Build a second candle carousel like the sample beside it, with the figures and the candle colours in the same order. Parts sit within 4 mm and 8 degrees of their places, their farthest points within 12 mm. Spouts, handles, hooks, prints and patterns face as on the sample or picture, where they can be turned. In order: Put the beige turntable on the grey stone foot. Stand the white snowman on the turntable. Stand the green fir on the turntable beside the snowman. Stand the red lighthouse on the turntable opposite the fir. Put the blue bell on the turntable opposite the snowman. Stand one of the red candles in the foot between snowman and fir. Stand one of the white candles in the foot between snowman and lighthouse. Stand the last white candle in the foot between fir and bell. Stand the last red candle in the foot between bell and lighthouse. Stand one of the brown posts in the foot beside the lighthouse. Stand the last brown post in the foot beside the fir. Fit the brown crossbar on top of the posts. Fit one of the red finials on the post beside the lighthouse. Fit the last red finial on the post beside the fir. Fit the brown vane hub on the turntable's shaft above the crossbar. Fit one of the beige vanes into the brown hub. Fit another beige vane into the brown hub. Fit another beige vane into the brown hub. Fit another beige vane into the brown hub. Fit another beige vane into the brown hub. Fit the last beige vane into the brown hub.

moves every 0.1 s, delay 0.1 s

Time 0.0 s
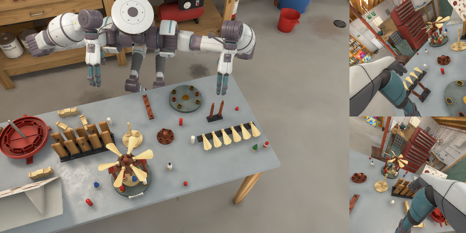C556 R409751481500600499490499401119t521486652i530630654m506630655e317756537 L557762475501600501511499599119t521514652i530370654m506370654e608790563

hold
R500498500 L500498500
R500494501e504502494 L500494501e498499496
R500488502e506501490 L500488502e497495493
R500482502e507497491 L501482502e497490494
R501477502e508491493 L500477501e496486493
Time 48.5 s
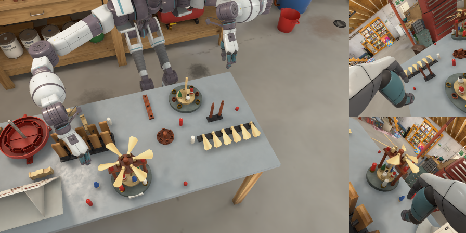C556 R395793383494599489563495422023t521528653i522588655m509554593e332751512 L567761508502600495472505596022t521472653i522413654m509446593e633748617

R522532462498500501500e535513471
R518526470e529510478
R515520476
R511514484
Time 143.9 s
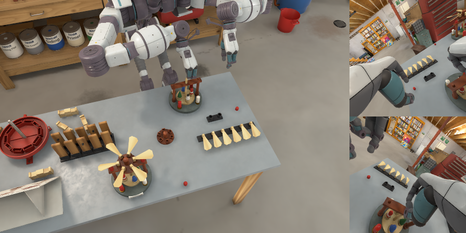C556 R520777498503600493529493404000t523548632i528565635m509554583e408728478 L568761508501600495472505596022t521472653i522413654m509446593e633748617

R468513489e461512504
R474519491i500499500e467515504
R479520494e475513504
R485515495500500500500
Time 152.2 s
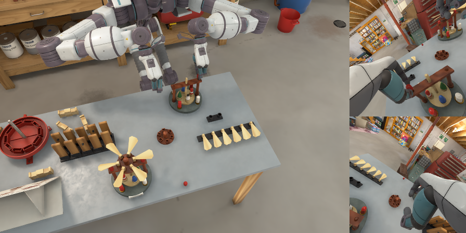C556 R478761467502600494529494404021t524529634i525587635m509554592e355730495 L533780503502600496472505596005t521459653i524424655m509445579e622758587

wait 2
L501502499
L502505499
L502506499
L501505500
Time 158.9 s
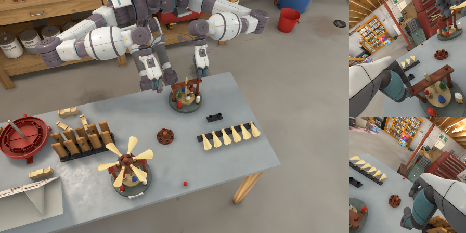C556 R478761467502600494529494404021t524529634i525587635m509554592e355730495 L533782503501600496472504596000t521455652i525433654m509446587e623758588

Rt500473519i496532518
Rt499466514i498531511
Rt499470505i500524502
Rt498483500
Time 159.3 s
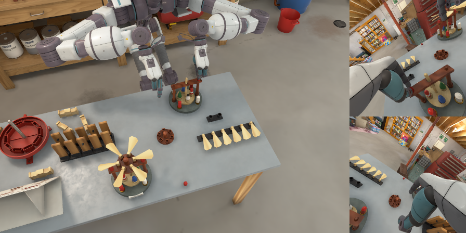C556 R478761467502600494529494404062t524504652i521619654m509554592e355730495 L533782503501600496472504596000t521455652i525433654m509446587e623758588

Rt498493499
Rt498498499
hold
Rt499500500i500497501
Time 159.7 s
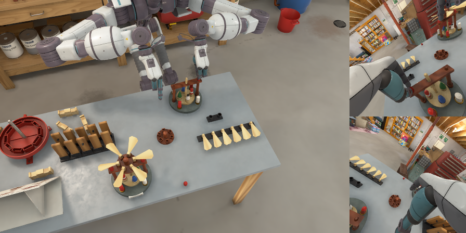C556 R478761467502600494529494404085t522487652i522630653m509554592e355730495 L533782503501600496472504596000t521455652i525433654m509446587e623758588

R503503492t500503501i500489502 Lt501499499i500501499m500500501
R507506479t500507502i500486502 L501501500t501506500i499492500m500500503
R513511464501501500500t500510501i499486501e512502492 Lt501514501i498483501m500500505
R517516452500502500500t500512501i500489500 Lt500516501i498481500m500500505
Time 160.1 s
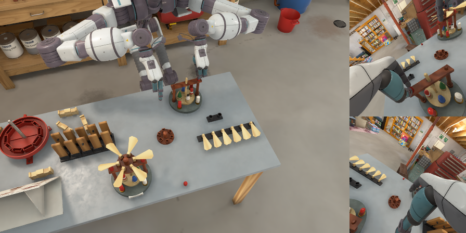C556 R479762464502600494529494404077t521489653i522619655m509554592e356731494 L533782503501600496472504596000t521456652i525432654m509446588e623758588

R520520444500503500500t500511500i500490500 Li498486500
R521524441t500510500i500489500e527511485 Li499494500
R521525440499502499500t500510500i500489500e527509486 L502493500
R521527441498503499500t500510500i500489500e529509486 L506483501
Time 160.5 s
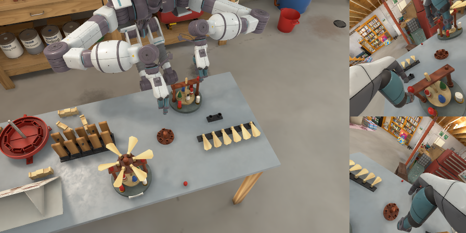C556 R486769443501600496526496404056t522503654i522606655m509554592e365733489 L533782503501600496472504596021t521471653i522413655m509446592e623758588

R520528442498503499500t500510500i500489500e531511486 L517473503
R521530443499502499500t500509500i500495500e533514486 L530471505
R520531444499502499500t500509500i501495500e534513487 L541472506
R520534444498502500500t500510500i501496500 L547474506
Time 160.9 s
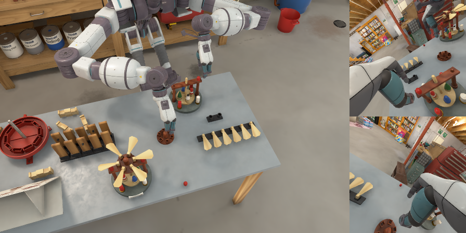C556 R494780419501600496523496403039t522515654i522593655m509554592e377737483 L539773504501600496472504596022t521472653i522413655m509446593e625754593

R520534444498503500500t500499500i500498500 L547478506
R520537445t500502499i500494499m500500499e540518490 L543483506499500500500
R519537446498502499500i500499500m500500501e542517491 L536489505
R518538447498503499500t500505500e544518493 L530493504
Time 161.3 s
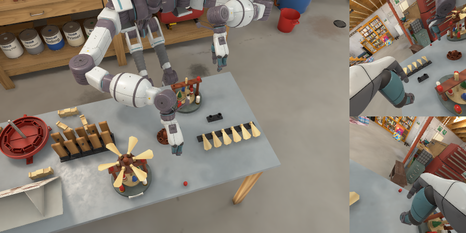C556 R502794396500600496520496402032t522520654i522590655m509554592e393744478 L558764506501600496472504596022t521472653i522413655m509446593e631751608

R517537451t500505500e546519494 L522496503
R516536456t500502500i500499500e545519496 L515498502
R513529463498501499500t500506499i500493499m500500498e540516498 L508499501
R510524471498502499500t500501500i499500500m499500500
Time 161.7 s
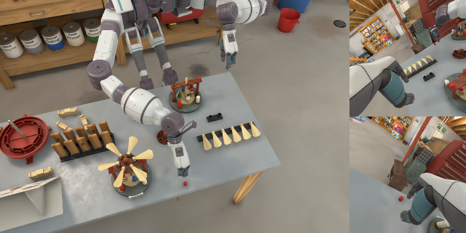C556 R509808377501600496518496402026t522525653i522589655m509554593e412751476 L568762507501600495472505596022t521472653i522413655m509446593e632751616

R507516479t500501500i500502500
R505512486m500500501
R503507492i500502500
hold
